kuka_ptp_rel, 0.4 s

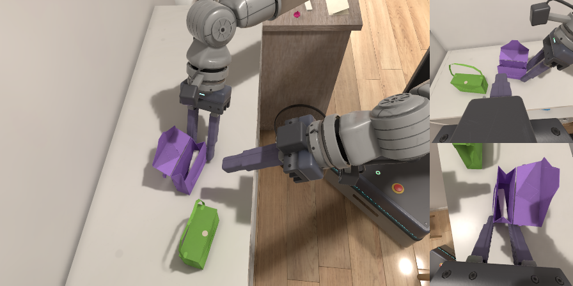R joints 6 178 203 16 -68 142, 922 -206 1070, 40 21 -89, 48 -88 0, 27. L joints -10 165 178 45 -46 -56, 925 -103 1161, 59 -62 -51, -72 -69 0, 0. Torso joints 794. Camera 1062 99 1615, -26 -46 -85, -78 62 -10

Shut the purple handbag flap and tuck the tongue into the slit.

R: PTP_REL {A1 1.39, A2 3.4, A3 3.2, A4 4.26, A5 -4.14, A6 -13.14}
R: GRIP(26.0)
